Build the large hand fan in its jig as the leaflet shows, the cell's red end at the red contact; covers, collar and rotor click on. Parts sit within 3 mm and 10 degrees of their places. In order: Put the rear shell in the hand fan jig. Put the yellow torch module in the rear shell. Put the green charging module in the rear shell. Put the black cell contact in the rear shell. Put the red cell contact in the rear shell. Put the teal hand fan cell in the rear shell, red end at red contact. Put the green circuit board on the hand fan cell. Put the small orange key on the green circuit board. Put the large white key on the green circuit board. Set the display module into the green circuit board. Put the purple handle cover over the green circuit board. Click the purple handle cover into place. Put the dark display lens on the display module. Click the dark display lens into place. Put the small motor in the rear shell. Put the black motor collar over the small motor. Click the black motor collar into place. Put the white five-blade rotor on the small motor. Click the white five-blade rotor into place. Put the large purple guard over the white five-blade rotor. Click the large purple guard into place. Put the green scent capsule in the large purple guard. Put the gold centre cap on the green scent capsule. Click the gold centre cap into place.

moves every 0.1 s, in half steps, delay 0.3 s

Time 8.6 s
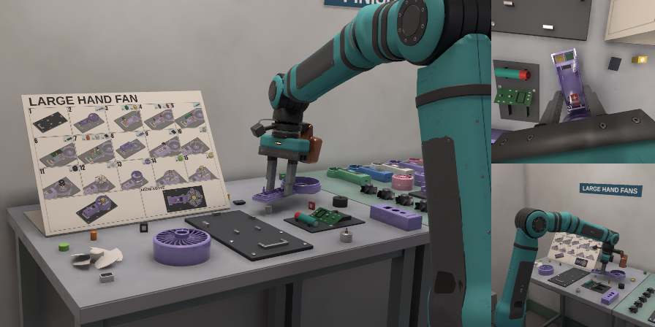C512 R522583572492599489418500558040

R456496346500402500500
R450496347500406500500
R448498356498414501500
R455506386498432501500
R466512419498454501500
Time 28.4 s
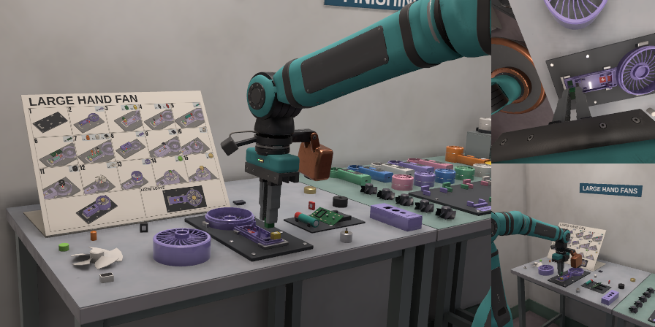C512 R513580507498600500447499585011

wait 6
R501500497
R498502496500502500500
R498504496
R499504498
R501508497
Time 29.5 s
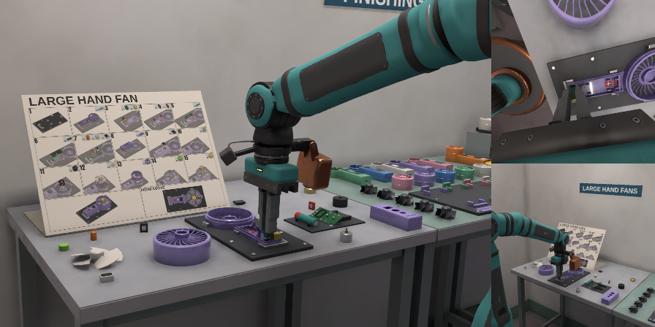C512 R513584506498600499447500585011

R501508497
R501506497
hold
R502500499
hold
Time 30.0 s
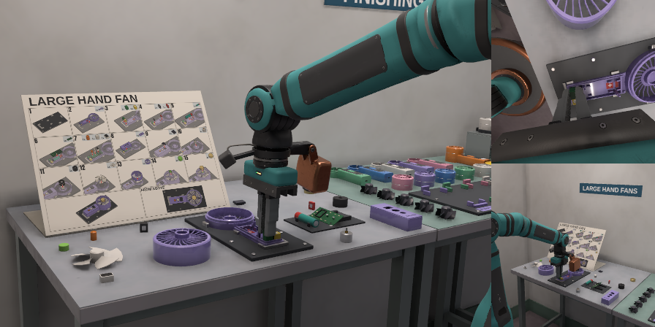C512 R512586506498600499448500585011

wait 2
R501502497
R501506497
hold
R500502500500500500510
R500500500500500500506
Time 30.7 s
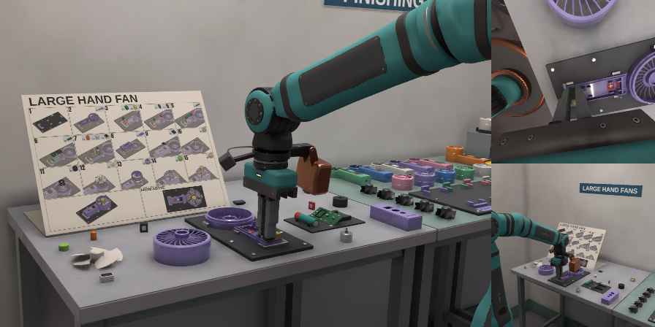C512 R512586506498600499448500585011

hold
hold
hold
hold
R501494497
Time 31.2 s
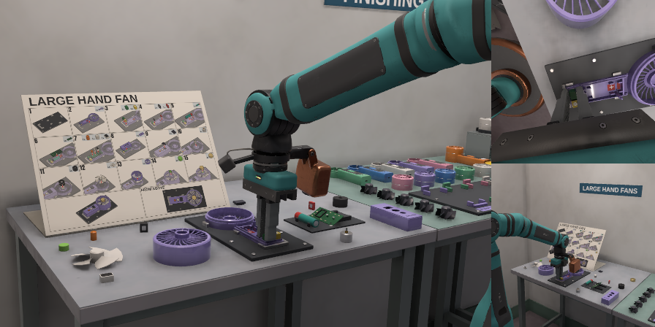C512 R512587506498600499448500585017

R501482497
R496468500
R477462508500506500503
R451464519500512500505
R413476533500522500500
R383488544500530500503
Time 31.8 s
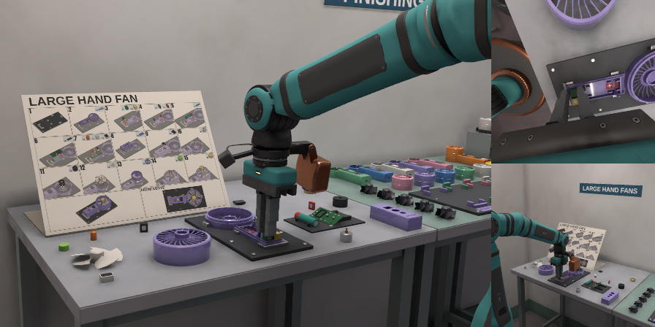C512 R512584506498600499448500585017

R364496550500536500500
R354498553500538500500
R352498554502538499500
R352498554502538499503
R358500553500536500500
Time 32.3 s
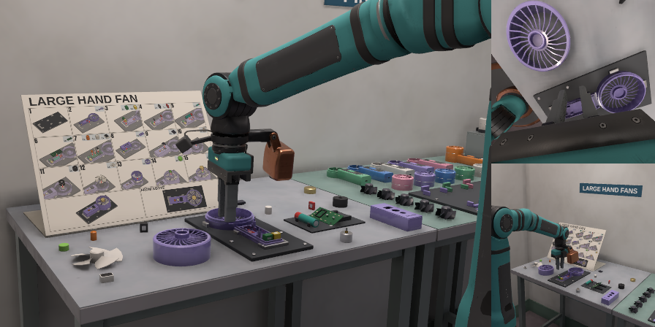C512 R487581515499600500468500595025

R370502549500534500500
R399514536500526500500
R432522525500518500500
R465522512
R487514505
